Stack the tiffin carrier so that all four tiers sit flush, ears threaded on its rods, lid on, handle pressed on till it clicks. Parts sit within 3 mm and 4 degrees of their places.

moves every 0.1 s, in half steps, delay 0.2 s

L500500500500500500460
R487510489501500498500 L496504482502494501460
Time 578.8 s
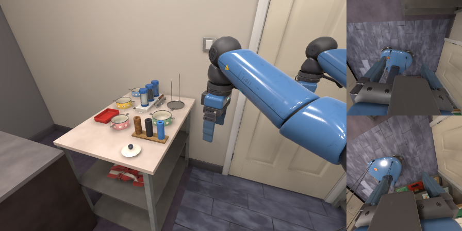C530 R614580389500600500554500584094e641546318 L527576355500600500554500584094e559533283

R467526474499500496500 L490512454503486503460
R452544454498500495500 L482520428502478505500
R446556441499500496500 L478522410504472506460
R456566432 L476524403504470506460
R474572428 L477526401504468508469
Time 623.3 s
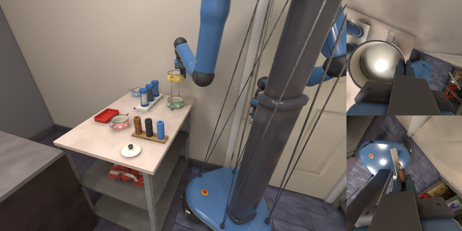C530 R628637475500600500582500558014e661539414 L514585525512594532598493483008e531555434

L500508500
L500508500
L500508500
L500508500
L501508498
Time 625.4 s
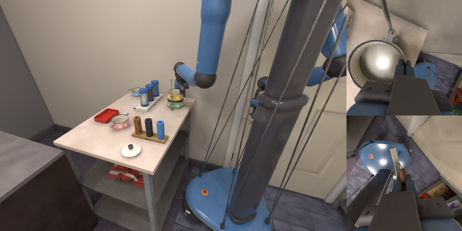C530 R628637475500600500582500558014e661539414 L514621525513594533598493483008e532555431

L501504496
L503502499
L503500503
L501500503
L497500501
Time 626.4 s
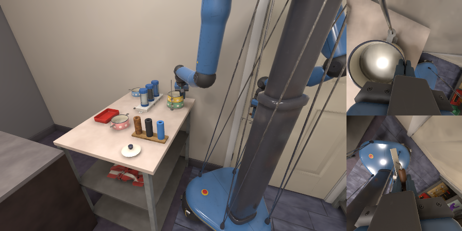C530 R628637475500600500582500558014e661539414 L514623525512594532598493483008e532555431

hold
L500498500500500500500
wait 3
L500500500500500500522
hold
hold
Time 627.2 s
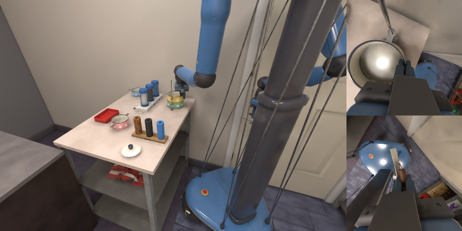C530 R628637475500600500582500558014e661539414 L514623525512594532598493483008e532555431

hold
hold
hold
L500498500
L500476500502500501500
L500448500
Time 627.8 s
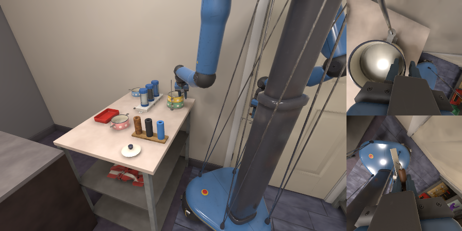C530 R628637475500600500582500558014e661539414 L514623525512594532598493483030e532555431

L501436498
L498436499
L484446503498506499500
L468458508496514499500
L444462510496520499500
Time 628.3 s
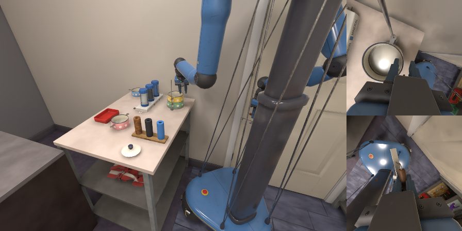C530 R628637474500600500582500558014e661539414 L513608525512594533598494482030e532555431

L421460509494524500500
L409460500496520501500
L404464490496512501500
L405474475498502499500
L406482461502490501500
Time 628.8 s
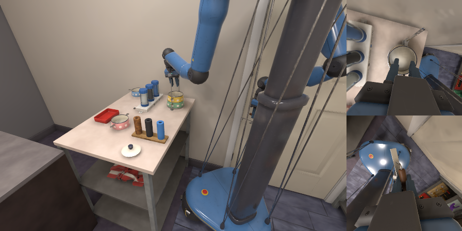C530 R628637475500600500582500558014e661539414 L494598526518595526593492465030e522553443

L412492448504482501500
L417498440504480501500
L422506431504482501500
L426512426502486501500
L432516421502490501500
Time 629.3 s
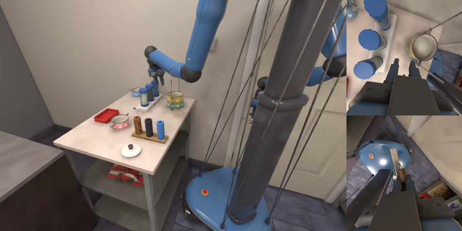C530 R628637474500600500582500558014e661539414 L469594513515594530597492476030e517553439

L436520421
L441524420499496502500
L442526418
L442528416
L442528418
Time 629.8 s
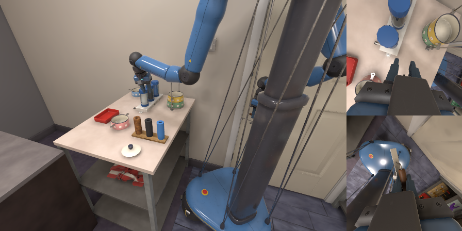C530 R628637475500600500582500558014e661539414 L451600491512594533598493483030e514553434

L443532419
L446534418
L446534418
L447534420499498502500
L456534432
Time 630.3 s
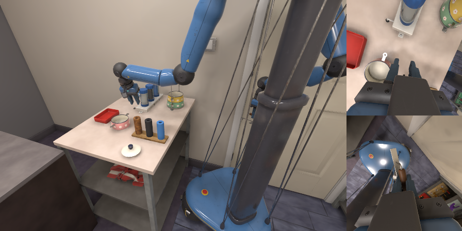C530 R628637475500600500582500558014e661539414 L435609468512594533598493483030e505551430

L465532448
L478528471
L493526491
L497520501
L499510502500500500500
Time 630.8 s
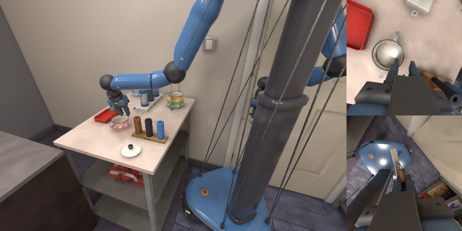C530 R628637474500600500582500558014e661539414 L426618454512594533598493483030e497548427

L500504500
hold
hold
hold
L504516508
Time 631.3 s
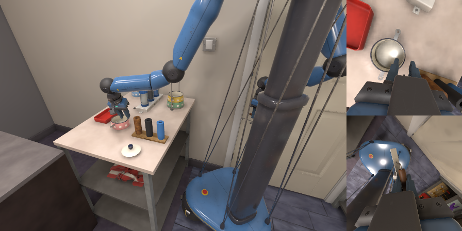C530 R628637475500600500582500558014e661539414 L426620454512594533598494483030e496548427

L506534515
L507546517
L505550517
L506542515
L505528510
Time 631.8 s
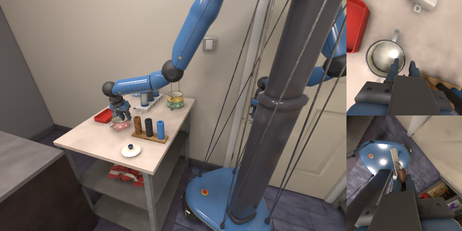C530 R628637475500600500582500558014e661539414 L427628457512594533598493483030e494546428

L502514505
L501506503
hold
hold
L500500500500500500470
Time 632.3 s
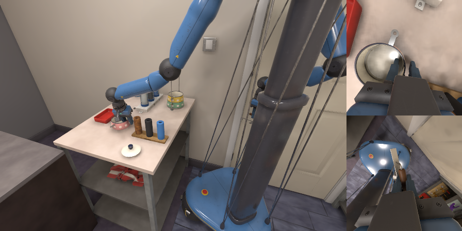C530 R628637475500600500582500558014e661539414 L428634459512594533598494483030e493546429

hold
hold
hold
hold
hold
L500496500
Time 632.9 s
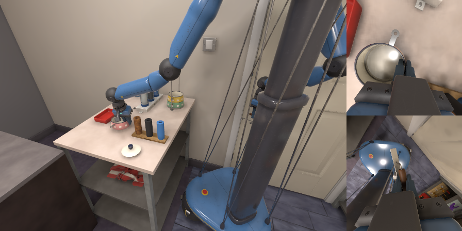C530 R628637475500600500582500558014e661539414 L428634459512594533598493483008e493546429

L505476504
L514454509
L534442524499502502500
L553438537500504500500
L564438548500506500500
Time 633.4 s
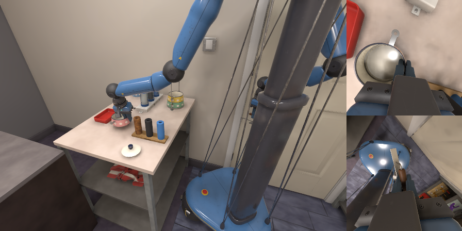C530 R627637474500600500582500558014e661539414 L431626461511594532598494483008e501549429

L571438552501506498500
L573438553501506498500
L570436554
L568434553503498499500
L566432553503492499500
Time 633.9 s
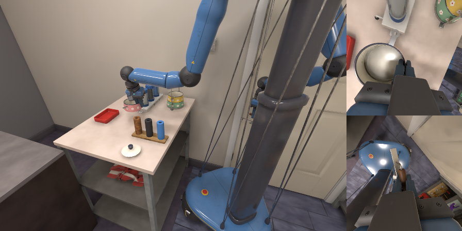C530 R628637475500600500582500558014e661539414 L450608475513594531597494479008e518554429

L564432554501482498500
L560434553501472498500
L553440548500466500500
L548444544500464500500
L548446544501462498500
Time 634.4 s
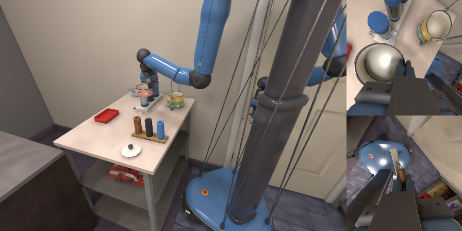C530 R628637475500600500582500558014e661539414 L467590489506594533600494499008e528556427

L552448546500464500500
L558446552500470500500
L565444556502480501500
L572450561501494503500
L576460562499508502500
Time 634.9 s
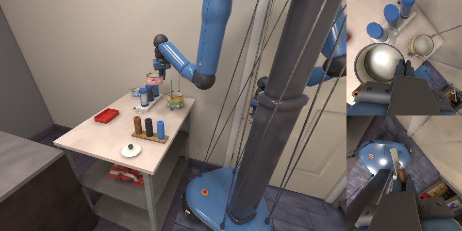C530 R628637474500600500582500558014e661539414 L482575503496594534596494528008e531556428

L576476560500524500500
L573490557500534500500
L568506549501536498500
L560518540501538498500
L552530533501536498500
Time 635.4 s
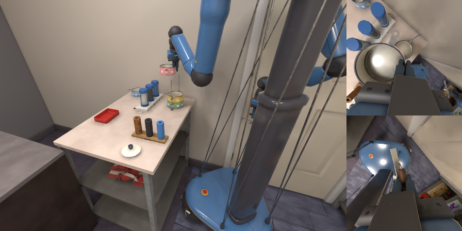C530 R628637475500600500582500558014e661539414 L503570519502594534600495508008e529555435

L543536528503530499500
L526538515503520499500
L509534505501508498500
L502524501
L500512500500502500500
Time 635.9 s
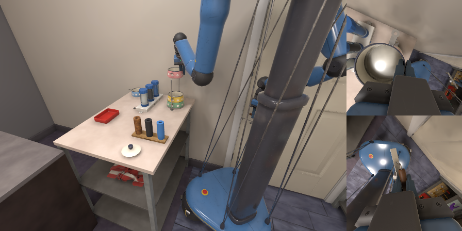C530 R628637475500600500582500558014e661539414 L513580525511594533599494484008e530555436

L501504498
hold
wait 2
L500502500500498500500
L497506501
L497508501500498500500
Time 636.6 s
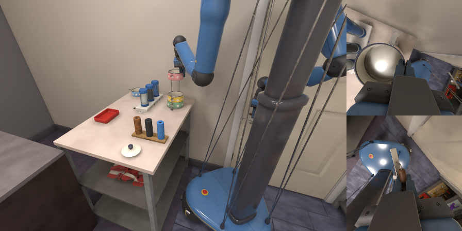C530 R628637475500600500582500558014e661539414 L513582525512594533598493484008e530555435

L497510501
L500510500
L500510500
L500510500
L500508500
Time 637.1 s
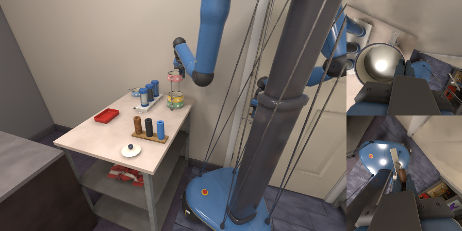C530 R628637475500600500582500558014e661539414 L512584525512594533599493485008e530555434

L500508500
L500510500
L500510500
L498510499
L498508499
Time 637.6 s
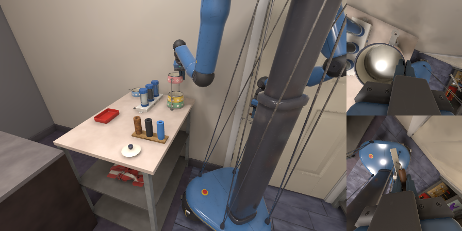C530 R628637475500600500582500558014e661539414 L512588525512594533599493485008e531555434

hold
hold
L500520500
L501544498
L501564498
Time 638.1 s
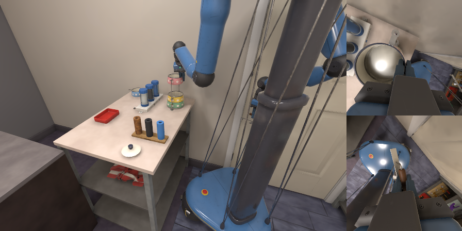C530 R628637475500600500582500558014e661539414 L512589525512594533599493485008e531555433

L500574500
L500568500502498501500
L500552500
L500534500500500500500
L498520499
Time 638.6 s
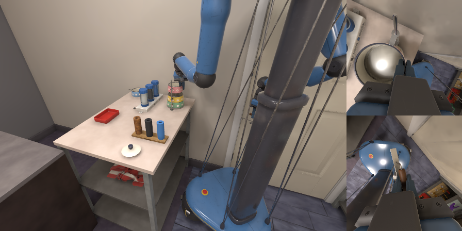C530 R628637475500600500582500558014e661539414 L512607525512594533599493486008e532556430

L499508497
L501502496
L503502499
L504502501
L501502503
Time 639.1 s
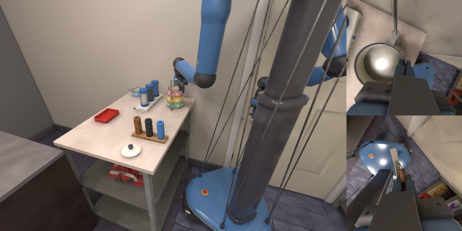C530 R628637475500600500582500558014e661539414 L512612525511594533599493485008e532556430

L497502501
hold
L501502498
hold
hold
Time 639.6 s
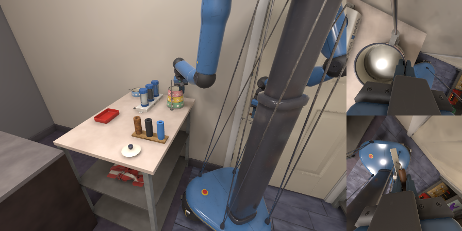C530 R628637475500600500582500558014e661539414 L512612525512594533599493485008e532555430

hold
L500498500
hold
hold
hold
L500500500500500500522
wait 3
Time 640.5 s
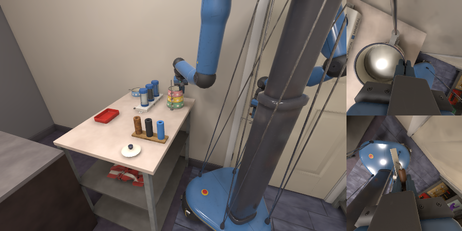C530 R628637475500600500582500558014e661539414 L512612525512594533599492485009e532555431

hold
hold
L500488500
L501460498
L499436497
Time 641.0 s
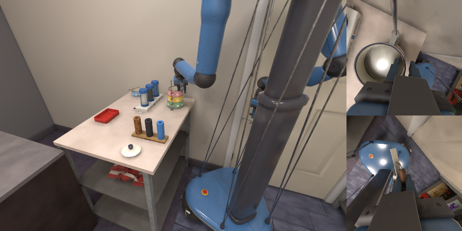C530 R628637475500600500582500558014e661539414 L512611525512594533599493485030e532556430

L495426496
L486424493499504502500
L470420481499508504500
L455420472498512506500
L442424461499512508500
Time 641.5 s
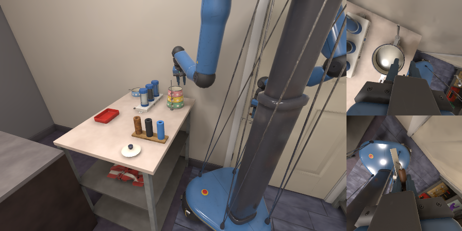C530 R628637475500600500582500558014e661539414 L509591523511594532598494483030e531555432

L433434454497508509500
L425448447496504511500
L419468440496502511500
L417488433494498511500
L416504431492498512500
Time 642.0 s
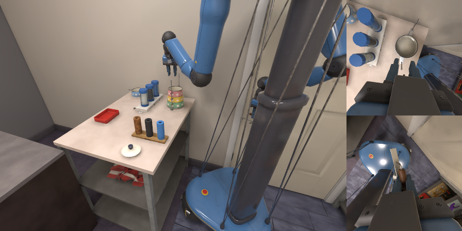C530 R628637475500600500582500558014e661539414 L490575509505595530597503476030e528555433

L415516428492500512500
L417524429490504509500
L419528429489508509500
L419528428487512508500
L419528428487518506500
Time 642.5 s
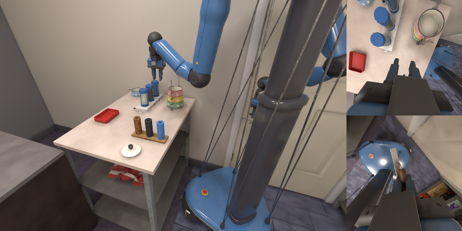C530 R628637474500600500582500558014e661539414 L467579490497597522596509473030e525555431

L420528426486520504500
L421524424486522504500
L421522424486524504500
L421518424484524503500
L423512423484524503500
